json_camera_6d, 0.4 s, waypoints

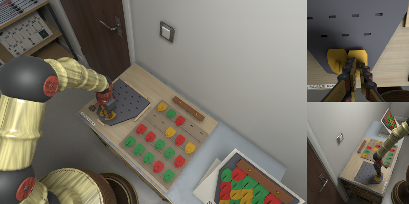R -251 73 1054, -10 54 84, 76 59 -29, 6. Base. Camera 1042, 2 -46 -89
{"arm": {"position": [-0.251, 0.073, 1.054], "rotation": [0.645, -0.604, 0.468, 0.758, 0.586, -0.288], "gripper": 0.006}, "base": [0.000, 0.000, 0.000]}

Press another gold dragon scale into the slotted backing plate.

{"arm": {"position": [-0.251, 0.074, 1.057], "rotation": [0.645, -0.604, 0.468, 0.758, 0.585, -0.288], "gripper": 0.000}, "base": [0.000, 0.000, 0.000]}
